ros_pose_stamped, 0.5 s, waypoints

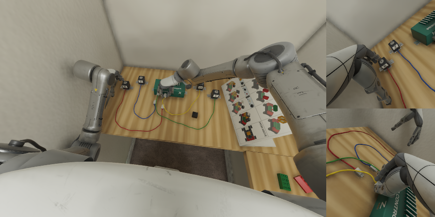R 604 84 40, -3 8 -100, -20 98 9, 11, tips 16 34 135, 26 60 136, 6 62 137, -11 45 63. L 558 353 121, 0 0 -100, -100 0 0, 104, tips 9 10 133, 25 -112 135, 6 -113 135, -11 -113 131. Camera 124 13 664, 52 9 -85, 17 -99 0
right_pose: {position: {x: 0.6038, y: 0.0838, z: 0.0400}, orientation: {x: 0.099, y: -0.994, z: -0.043, w: 0.011}}
right_gripper: {position: 0.0106}
right_thumb: {thumb_x: 0.0158, thumb_y: 0.0342, thumb_z: 0.1350}
right_index: {index_x: 0.0259, index_y: 0.0601, index_z: 0.1362}
right_middle: {middle_x: 0.0064, middle_y: 0.0619, middle_z: 0.1366}
right_ring: {ring_x: -0.0108, ring_y: 0.0453, ring_z: 0.0629}
left_pose: {position: {x: 0.5581, y: 0.3530, z: 0.1215}, orientation: {x: 0.707, y: -0.707, z: 0.000, w: 0.001}}
left_gripper: {position: 0.1037}
left_thumb: {thumb_x: 0.0088, thumb_y: 0.0099, thumb_z: 0.1331}
left_index: {index_x: 0.0249, index_y: -0.1125, index_z: 0.1348}
left_middle: {middle_x: 0.0064, middle_y: -0.1125, middle_z: 0.1353}
left_ring: {ring_x: -0.0114, ring_y: -0.1131, ring_z: 0.1313}

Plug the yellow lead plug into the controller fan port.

right_pose: {position: {x: 0.6063, y: 0.0851, z: 0.0408}, orientation: {x: 0.116, y: -0.992, z: -0.042, w: 0.008}}
right_gripper: {position: 0.0001}
right_thumb: {thumb_x: 0.0169, thumb_y: 0.0415, thumb_z: 0.1338}
right_index: {index_x: 0.0258, index_y: 0.0568, index_z: 0.1351}
right_middle: {middle_x: 0.0063, middle_y: 0.0569, middle_z: 0.1346}
right_ring: {ring_x: -0.0108, ring_y: 0.0440, ring_z: 0.0673}
left_pose: {position: {x: 0.5584, y: 0.3529, z: 0.1213}, orientation: {x: 0.707, y: -0.707, z: 0.000, w: 0.001}}
